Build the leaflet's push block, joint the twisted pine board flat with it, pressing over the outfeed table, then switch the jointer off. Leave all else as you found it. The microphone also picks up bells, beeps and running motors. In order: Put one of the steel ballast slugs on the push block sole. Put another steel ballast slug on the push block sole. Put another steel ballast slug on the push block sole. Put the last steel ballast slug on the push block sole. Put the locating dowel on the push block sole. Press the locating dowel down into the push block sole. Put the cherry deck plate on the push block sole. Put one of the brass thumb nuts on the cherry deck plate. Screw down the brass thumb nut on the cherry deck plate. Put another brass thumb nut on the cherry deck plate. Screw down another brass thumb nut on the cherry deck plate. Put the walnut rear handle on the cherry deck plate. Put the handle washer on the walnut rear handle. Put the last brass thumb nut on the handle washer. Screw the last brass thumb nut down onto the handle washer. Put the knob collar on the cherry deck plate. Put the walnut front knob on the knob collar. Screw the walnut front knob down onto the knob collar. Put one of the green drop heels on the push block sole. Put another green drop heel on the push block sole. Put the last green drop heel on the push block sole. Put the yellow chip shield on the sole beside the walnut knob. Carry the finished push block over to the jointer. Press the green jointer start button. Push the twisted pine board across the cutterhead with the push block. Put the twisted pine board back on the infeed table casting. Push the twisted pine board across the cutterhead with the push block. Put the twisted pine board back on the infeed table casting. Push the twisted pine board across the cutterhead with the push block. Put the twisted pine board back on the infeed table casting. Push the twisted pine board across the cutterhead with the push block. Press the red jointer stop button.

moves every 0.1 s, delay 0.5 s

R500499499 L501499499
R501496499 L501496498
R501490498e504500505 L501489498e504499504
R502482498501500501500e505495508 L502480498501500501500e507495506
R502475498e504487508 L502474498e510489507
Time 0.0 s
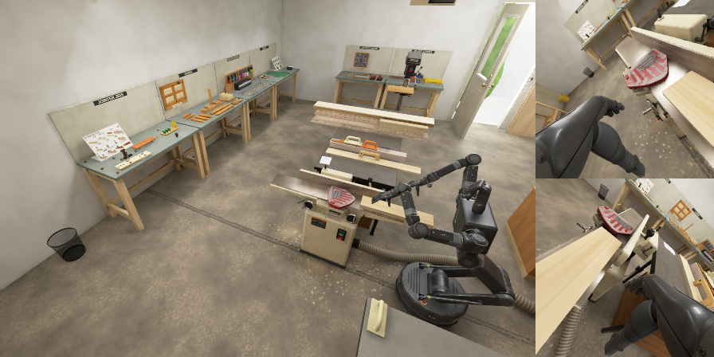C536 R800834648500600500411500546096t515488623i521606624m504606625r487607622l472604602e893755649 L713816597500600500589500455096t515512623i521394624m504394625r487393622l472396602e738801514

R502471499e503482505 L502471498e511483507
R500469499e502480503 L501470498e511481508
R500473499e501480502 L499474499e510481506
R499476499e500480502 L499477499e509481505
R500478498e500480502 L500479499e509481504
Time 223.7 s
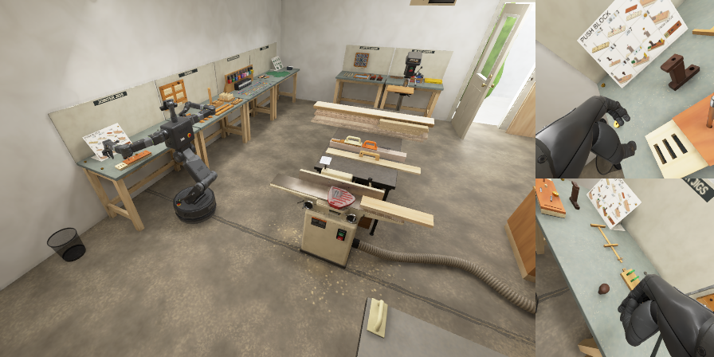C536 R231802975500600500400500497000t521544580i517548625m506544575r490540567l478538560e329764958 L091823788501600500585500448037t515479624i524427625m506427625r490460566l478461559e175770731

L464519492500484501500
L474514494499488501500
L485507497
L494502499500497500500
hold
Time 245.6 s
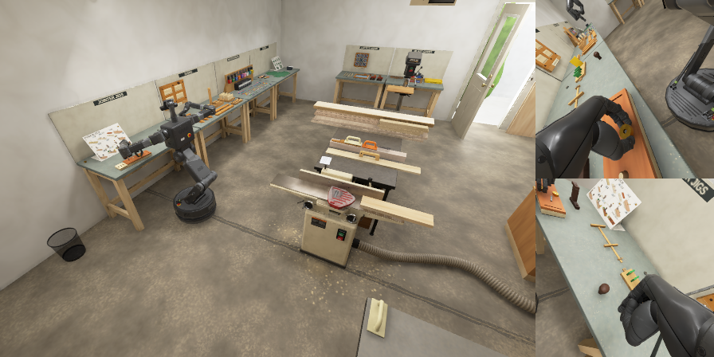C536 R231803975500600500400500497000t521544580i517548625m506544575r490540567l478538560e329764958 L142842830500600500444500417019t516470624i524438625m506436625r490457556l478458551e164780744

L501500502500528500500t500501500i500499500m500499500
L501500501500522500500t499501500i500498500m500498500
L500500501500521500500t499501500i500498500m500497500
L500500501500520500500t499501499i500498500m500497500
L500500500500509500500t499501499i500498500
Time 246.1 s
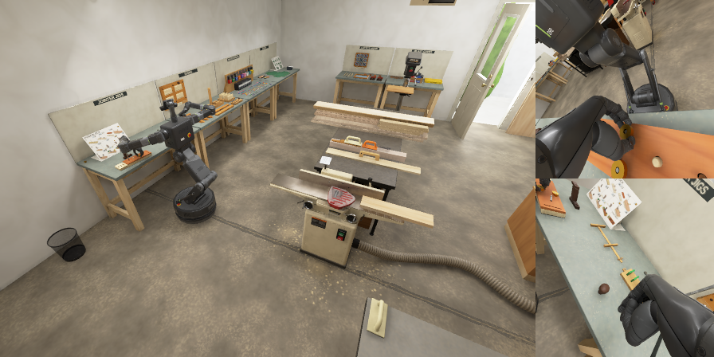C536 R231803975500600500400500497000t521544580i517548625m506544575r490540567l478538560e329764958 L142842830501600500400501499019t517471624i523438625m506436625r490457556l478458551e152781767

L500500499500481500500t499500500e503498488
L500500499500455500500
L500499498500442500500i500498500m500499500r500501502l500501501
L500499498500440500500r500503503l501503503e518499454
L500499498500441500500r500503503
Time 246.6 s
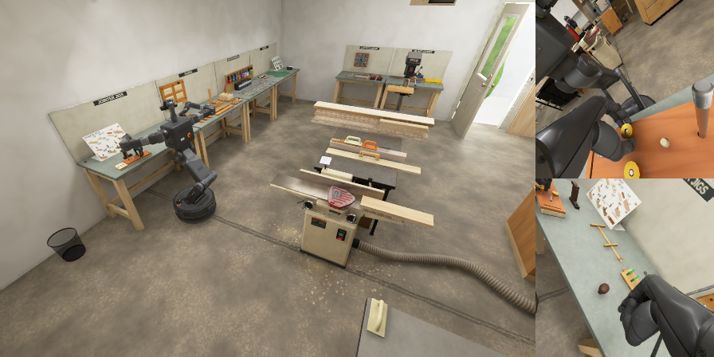C536 R231803975500600500400500497000t521544580i517548625m506544575r490540567l478538560e329764958 L142843831501600500406501535026t517474624i524434625m506433625r490457556l478458551e150782775

L500499499501440500500t499501500r500502503l501501505
L500499500501440500500r500500505
L500499500501443500500r500499504e527489460
L500499500501449500500r500499503l500500502
L500499500501454500500r500500502l500500502
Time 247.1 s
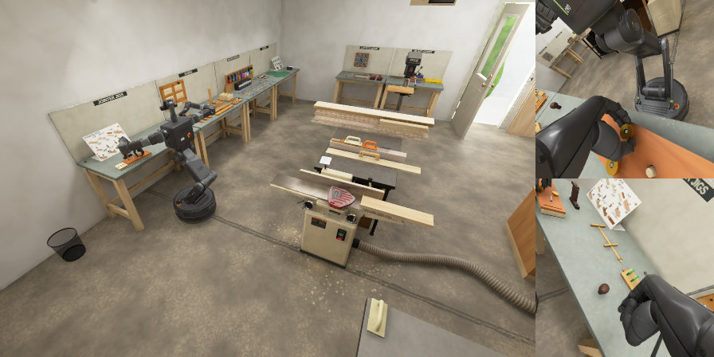C536 R231803975500600500400500497000t521544580i517548625m506544575r490540567l478538560e329764958 L142843830500600500410500457028t516474624i524432625m506432625r490459558l478461553e155782761

L500499500501458500500r500500502
L500499500500460500500r500500502l501500502
L500499500500462500500
L500500501500462500500e505507496
L500500501500461500500e502516501
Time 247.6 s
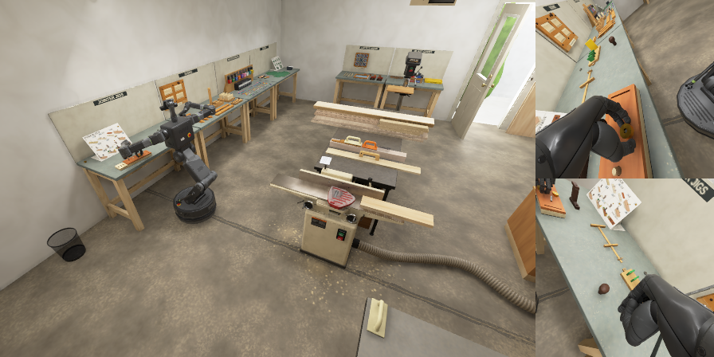C536 R231802975500600500400500497000t521544580i517548625m506544575r490540567l478538560e329764958 L142843830500600500483500401029t515475624i524432625m506431625r490459564l478461557e166778741

L499500500500458500500e500524505
L498499500500453501500t500496500i500505500m500505500
L498499500500447501500
L498499501501467501500t500496500i500505500m501500500
L498500500500508500500t500497501i500500499m500499500
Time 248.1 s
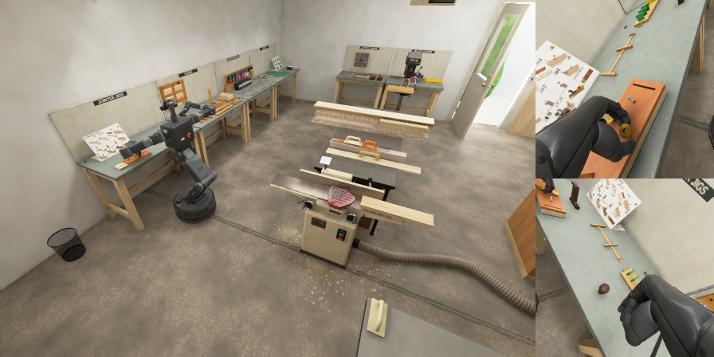C536 R231803975500600500400500497000t521544580i517548625m506544575r490540567l478538560e329764958 L142843830500600499542499409029t515475624i524432625m506431625r490460566l479461560e172777735

L499501498499540500500t500499501i500499500
L499500497500548500500t501494498i499504499m499506498r500500499l500500499e512473480
L499500498501546500500t501486495i499509498m500510497r500500497l500500497e505472489
L498499500501541500500t501481493i498513497m500512496
L498498500501539500500i498512496r500500497l501500497
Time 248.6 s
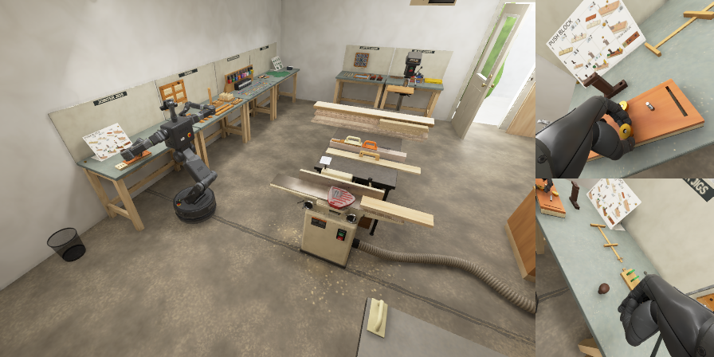C536 R231803975500600500400500497000t521544580i517548625m506544575r490540567l478538560e329764958 L142842831499600500592501462023t515472624i524436626m506433626r490459566l479461560e168789741

L498498500500537500500t501481493r500500497l501499497
L498499500500538500500
L498498500501541500500i499511497r500500497l500499498e486501515
L498498500501544499500t500481494r500499497l500500498
L498498501501550500500
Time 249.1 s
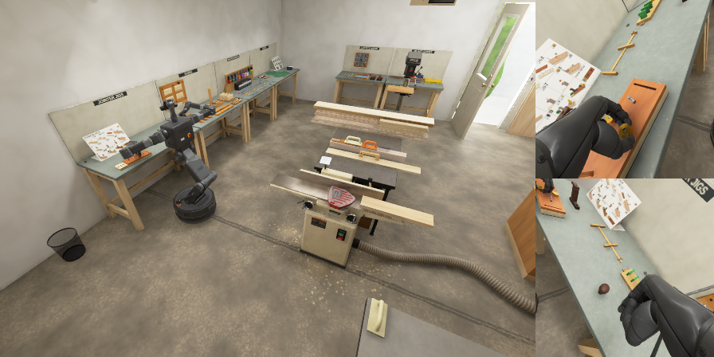C536 R231802975500600500400500497000t521544580i517548625m506544575r490540567l478538560e329764958 L142843830500600499539500408019t516470624i524437625m506435625r490460563l479461557e172778735

L499498501500555500500r500499497l500499498
L499498501500558500500
L499498501500559500500e472506548
L499498502500560500500t501480493i498509497r499499499l500499499
L500498502500560500500t501482494i498508497m499507497r500499499e478499549
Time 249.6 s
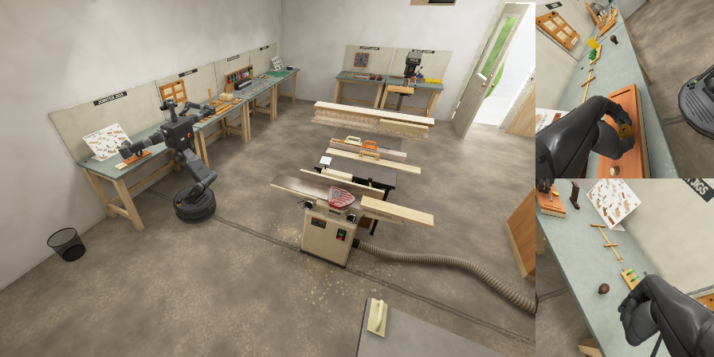C536 R231802975500600500400500497000t521544580i517548625m506544575r490540567l478538560e329764958 L142843830500600500470500405018t516470624i524438625m507435625r490459559l479460553e167778740

L500498502499560500500t500493498i499503499m500503499
L500498502499557500500t499500500i501500500m500499500r500501500l500501501e486493541
L501498501499523500500t499501500i500499500m500498500e493489518
L501499501499479501500t498501500i500499500m500498500
L500499499499450501500t498501500i500498500m500497500
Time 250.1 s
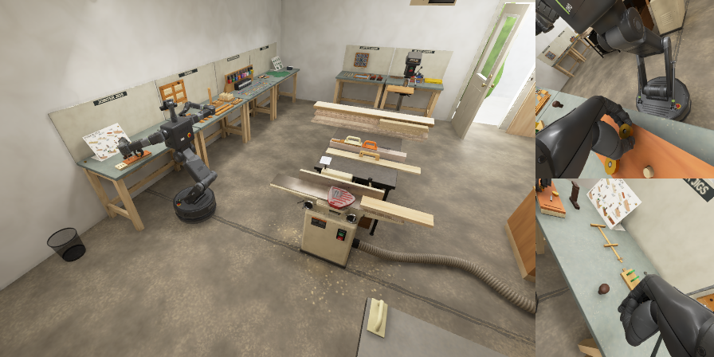C536 R231803975500600500400500497000t521544580i517548625m506544575r490540567l478538560e329764958 L142843830500600501403500475019t516471624i524438625m507436625r490458556l478458551e155783760

L500500498500442500500t499502500i500497500m500497500
L499500497501441500500t500502499
L500500498500440500500
L500499499500440500500e527492452
L500499499500440500500t500499500i500498500r500501504l501500502
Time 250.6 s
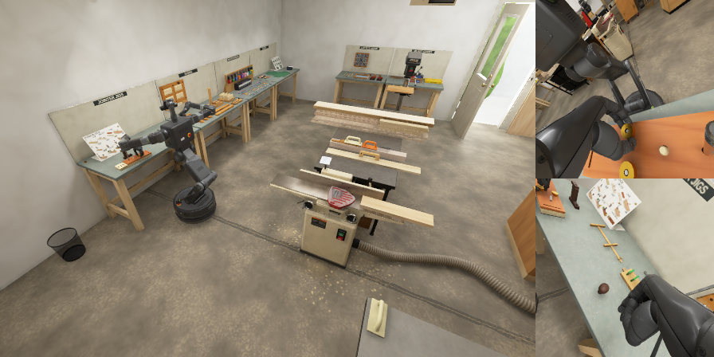C536 R231803975500600499400500497000t521544580i517548625m506544575r490540567l478538560e329764958 L142843831500600500401500516024t517474625i524436626m506434625r490459556l478459552e151780772

L499499499501445501500i499498500l501502503
L500500499501452501500r500501507l501501505
L500500500501457500500
L500500500500460500500r500500504l500500503
L500499500500463500500
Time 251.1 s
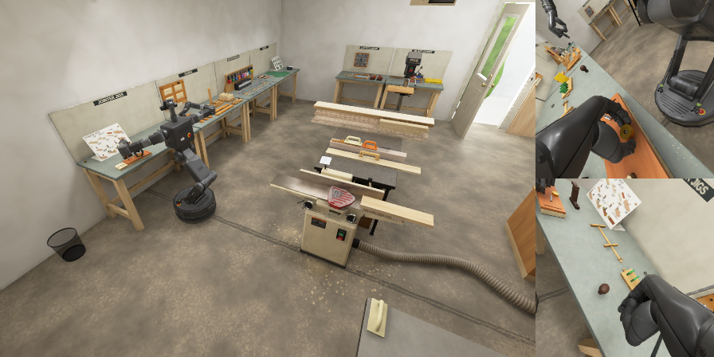C536 R231803975500600500400500497000t521544580i517548625m506544575r490540567l478538560e329764958 L142843830500600499443500418029t515476624i524433626m506431625r490459557l478459552e160780750

L500499501500464500500r500500502l500500502
L500500501500462500500e503509498
L499500500500460500500e501518502
L499500500500457500500i500503500m500502501e498526507
L498499500501451500500t499497501i500506500m500504501
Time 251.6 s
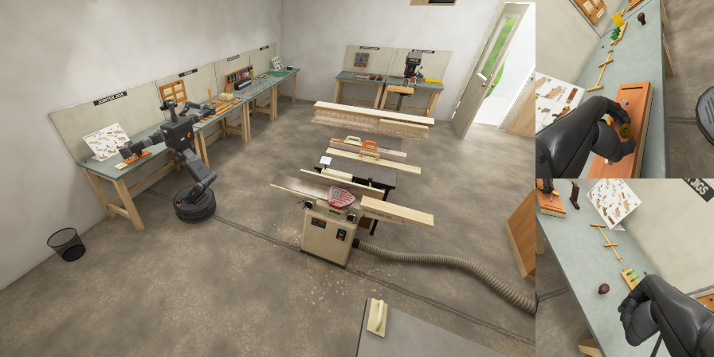C536 R231803975500600500400500497000t521544580i517548625m506544575r490540567l478538560e329764958 L142843830500600499518500402029t516475624i524431626m506431625r490460564l478461558e170777736

L498499500501447501500m500501500
L498499500500462501500t500496500i500501500m500500499
L499500500499482501500t500495500
L499500499499496500500t500497500
Lt501494498i500505499m500504499
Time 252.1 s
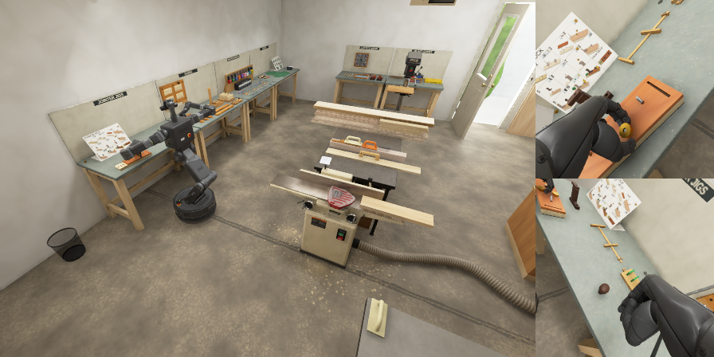C536 R231802975500600500400500497000t521544580i517548625m506544575r490540567l478538560e329764958 L142843830500600499576500435028t516475624i524432626m506431626r490460566l478461559e172782736

Lt501490497i499507498m500506498r500500497l501500497
L498500500500510500500i499507498
L499500500500532499500t500489497i499507498m500505499r500500497
L500500499500548499500t501486496i499507498m500505499r500500497l501500498e517474473
L500500499500550500500t501484495i499508498m500505498r500500497l501499498e512470479
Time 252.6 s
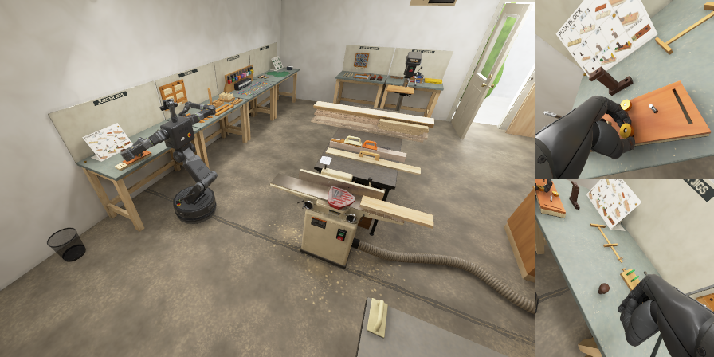C536 R231803975500600500400500497000t521544580i517548625m506544575r490540567l478538560e329764958 L142842830499600500596501474023t515471625i524434626m506432625r490460566l478461559e167791744

L500500499501545500500t501482494i499509497m499507497l500500498e506472488
L499500500501541500500t501481494i498510497m499508497r500500497l500500498
L499500500501539500500t502480494i498511497m499509497l500500498
L498500500500538500500r500499497l500499498
L498500500500539500500t502480493m500508497l500499498
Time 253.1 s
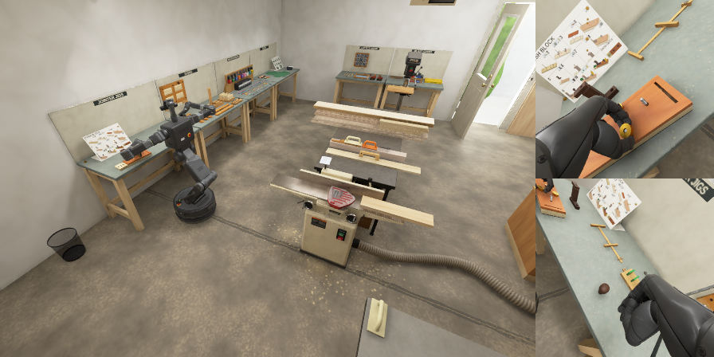C536 R231803975500600500400500497000t521544580i517548625m506544575r490540567l478538560e329764958 L142843830500600499581500441020t515470624i524436625m507435625r490460562l479460556e171785738

L499500500500541500500e486502515
L499500501500544500500
L499500501500549500500t500480493r499499499l500499499
L499500501500555499500
L500500501500559499500e472507542
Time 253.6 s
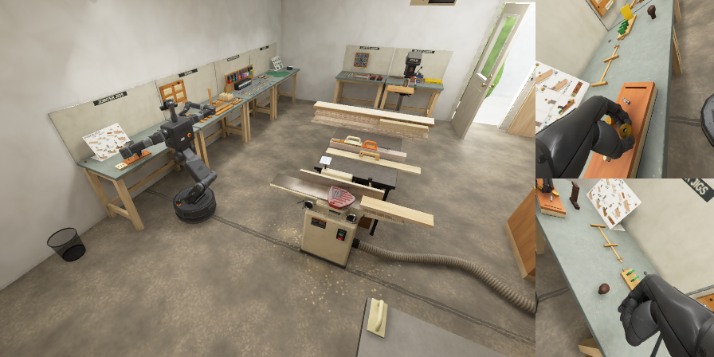C536 R231803975500600500400500497000t521544580i517548625m506544575r490540567l478538560e329764958 L142843830500600500516500401019t516470624i524437625m506435624r490460558l479460552e171777735

L500500501500560500500r500498499
L500500502499560500500
L501500502499561500500t500482494i499509497m500507498
L501500501499561500500t500492498i499504499m500503499r500501500e482499547
L501500501499559500500t499500500i500499500m500499500
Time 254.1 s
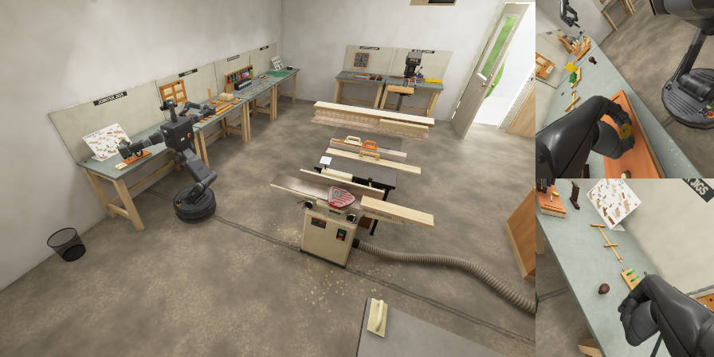C536 R231802975500600500400500497000t521544580i517548625m506544575r490540567l478538560e329764958 L142843830500600501437500422019t516470624i524437625m506435624r490459556l478458551e163780746

L501499501499528500500t500501500
L501500500499483500500t499501500i500498500m500498500
L501500498499452500500t499501500i500498500m500497500e510501469
L500500497499442500500t499501500i500498500m500497500
L500499498500441500500t500501499m500499500
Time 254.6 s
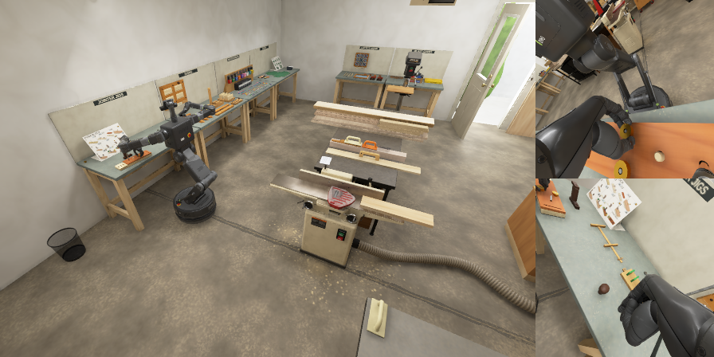C536 R231803975500600500400500497000t521544580i517548625m506544575r490540567l478538560e329764958 L141843830500600502401500514020t516471624i524437625m506436625r490458556l478458551e152782769

L501500499500440500500m500501500
L501499499500440500500m500501500e526492452
L500499499500441500500
L500499499501445500500i500499499r500500503l500501501
L501500499501450500500t500501501i500499500m500499501r500501504l501502505
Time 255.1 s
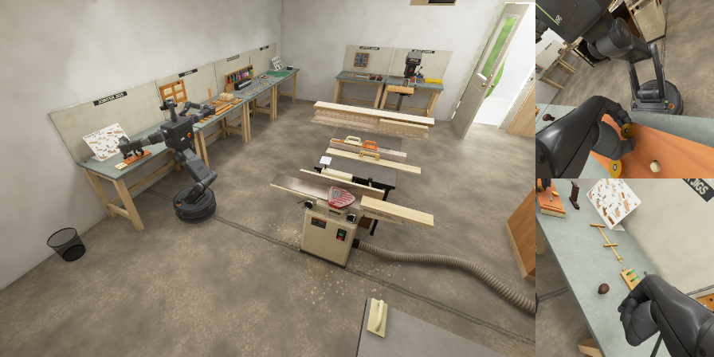C536 R231803975500600500400500497000t521544580i517548625m506544575r490540567l478538560e329764958 L141843831500600500405500469026t515474625i524433626m506432624r490458556l478458551e153782764

L501500499500455500500r500501503
L500500500500459500500r500501505l500501503
L500500501500462500500m500499500l500500502
L500500501501463500500r500500504
L500499500500461500500r500499503l500500502e505511497
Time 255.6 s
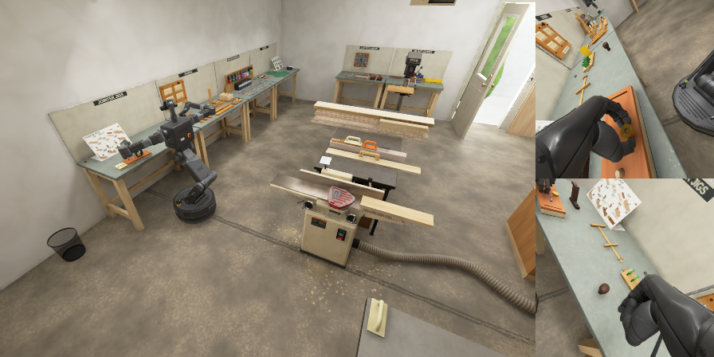C536 R231803975500600500400500497000t521544580i517548625m506544575r490540567l478538560e329764958 L141843830500600500475500403027t515475624i524432625m506433625r490459557l478459551e165779742

L499499500500459500500r500500502e502519502
L499500500500456500500t500496500i500504500m500503500r500500502l501501503e497526509
L498500500500450501500t500494500i500506500m500505500
L498499500500451501500t500494500i500506500m500502500
L498499500500486501500t500495500i499501500m500500499
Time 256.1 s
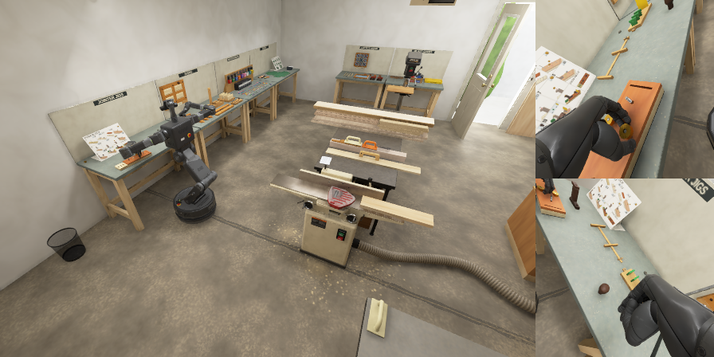C536 R231803975500600500400500497000t521544580i517548625m506544575r490540567l478538560e329764958 L142843830500600500542500409029t515476625i524431626m506431625r490460564l478460556e172777735

L499500500500527500500t501496499i499504499m500503499
L499501498500547500500t502487496i499507498m500507498r500500498l500499498e513472479
L499500498500548500500t501480493i498511497m500510497r500500497l500500497e508470484
L499499499501543500500t500479492i498511496m500511496l501500497e502475494
L498499500501540499500i498511496m500512496r500500497l501500497
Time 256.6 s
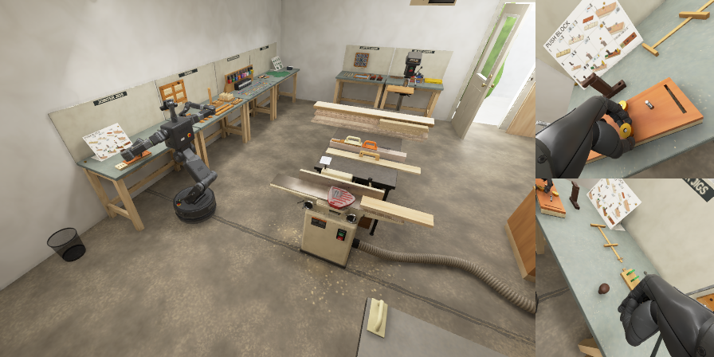C536 R231803975500600500400500497000t521544580i517548625m506544575r490540567l478538560e329764958 L142843831500600500593500463022t515472625i525435626m506433626r490460566l479461560e169789741

L498499500501538499500t499481493r500500497
L498499500501538500500m500511496l500500498
L498499500500540500500r500500497l500500498
L499499500500543500500
L499499500501546500500r500499497l500499498
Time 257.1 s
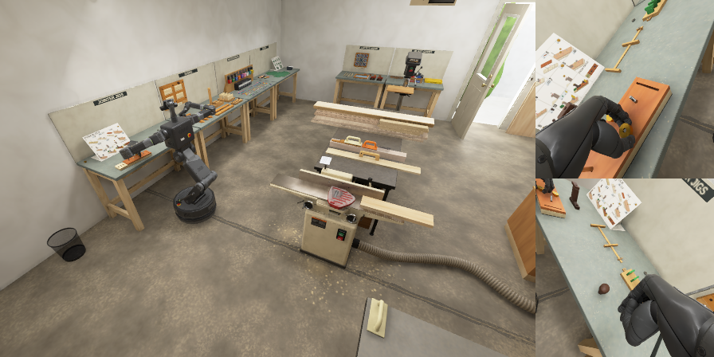C536 R231802975500600500400500497000t521544580i517548625m506544575r490540567l478538560e329764958 L142843830499600499545500411018t517469624i524437625m506434625r490460563l479461557e172779735

L499499501501552500500
L499499501500557500500e473507539
L499499501500559500500t498480493i499509497r499499498l500499499
L500499501500560500500
L500499501500560500500e477501548
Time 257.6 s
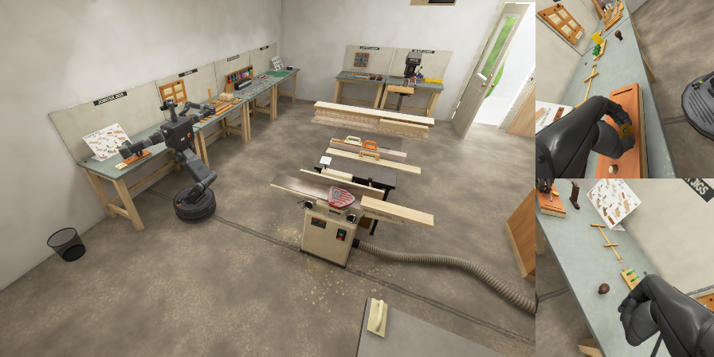C536 R231803975500600500400500497000t521544580i517548625m506544575r490540567l478538560e329764958 L142843830500600500477500403018t517469624i524438625m506435625r490460559l479461553e168779739

L500499501499561500500t499487497i499505499m500506498
L501499501499561501500t500498500i499500500m500501500r500500501
L501499501499543501500t500501500i500499500m500499500e489491531
L501499501499500500500i500498500m500498500
L500499500499462500500t499501499i500498500m500497500e506493477
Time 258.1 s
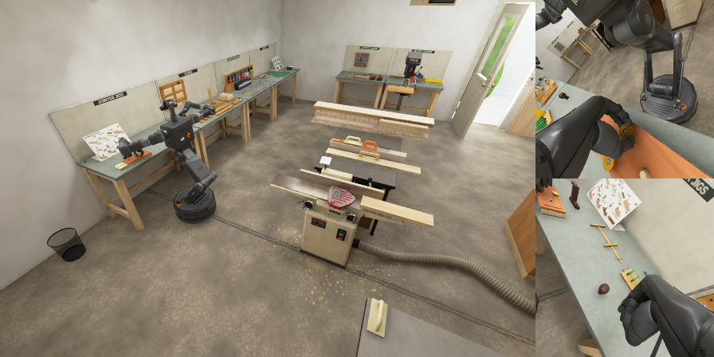C536 R231803975500600500400500497000t521544580i517548625m506544575r490540567l478538560e329764958 L142843830500600501406501465018t517470624i525438625m506435625r490458556l478459551e156783758

L500500498499444500500t499501499i499498499m500496500
L500499497500441500500t500501499i499498499m500498500
L500500497500440500500i500498500
L500500498500440500500
L500500499500440500500i500499500r500501502l500501501
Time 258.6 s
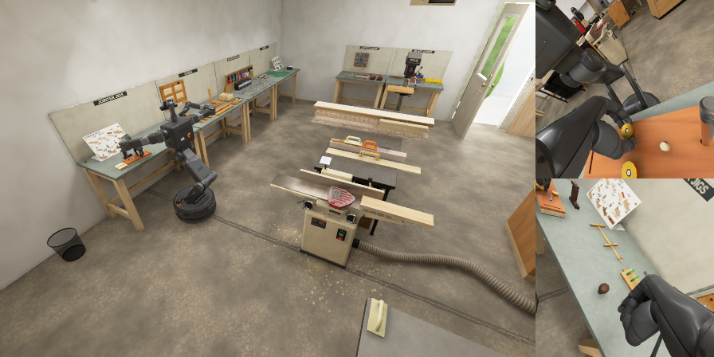C536 R231803975500600499400500497000t521544580i517548625m506544575r490540567l478538560e329764958 L142843831501600500401501517024t517473625i525435625m506434625r490459557l478459551e150781773

L500499499500442501500t499500500i500499500r500500503
L500499500501448501500r500500503l500501502
L500500500501454501500r500500503l501502503
L500500500500459500500r500499503l501501505
L500500500500461500500r500499503e511492487
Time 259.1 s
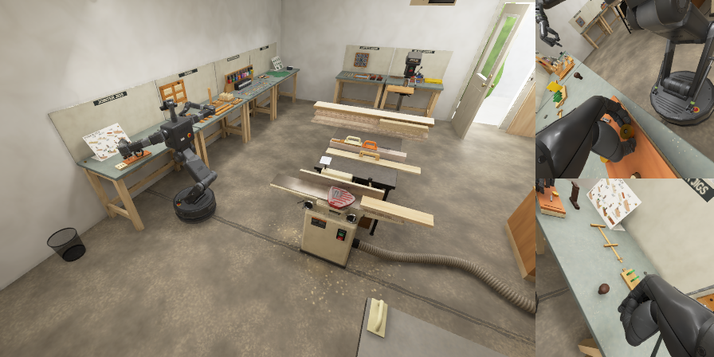C536 R231803975500600500400500497000t521544580i517548625m506544575r490540567l478538560e329764958 L142843830500600500434500425028t517475624i524433625m506431625r490459557l478459552e159781752

L500499500501464500500i499499500r500500502
L500499500501464500500r500500502l500500502e506504495
L500500500500461500500e503516500
L499500500500458500500r500501501l500500502e500524505
L498499501500454500500t499497500i500504500m500504500r500501502
